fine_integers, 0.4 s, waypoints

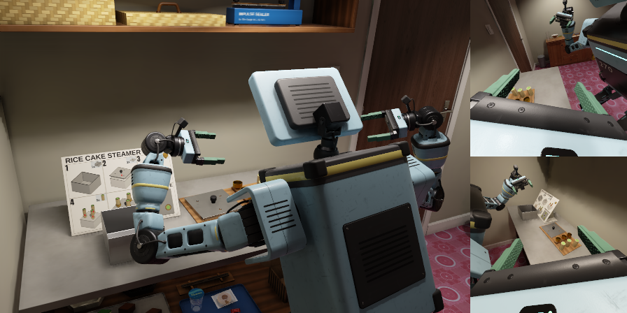R 278 -347 1236, 59 77 -25, 80 -50 34, 110. L 445 176 1185, -13 -98 -16, -90 18 -39, 110. Base. Camera -600 729 1642, 79 -48 -38, -50 -86 4
27801,-34693,123585,-18058,-13424,-16763,11000,44474,17620,118466,9583,-16816,13089,11000,0,0,0

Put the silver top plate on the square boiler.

27761,-34703,123601,-18045,-13425,-16768,11000,44430,17609,118495,9586,-16819,13096,11000,2729,-6729,-964
